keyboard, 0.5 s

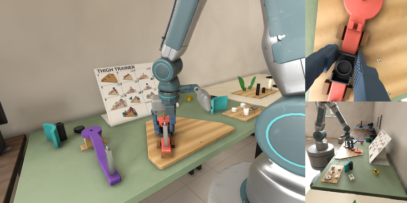R 45 290 551, 1 98 22, 100 0 -4, 37. Base. Camera 321, -2 29 96, 100 7 0

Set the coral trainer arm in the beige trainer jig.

> f1 w1 z15
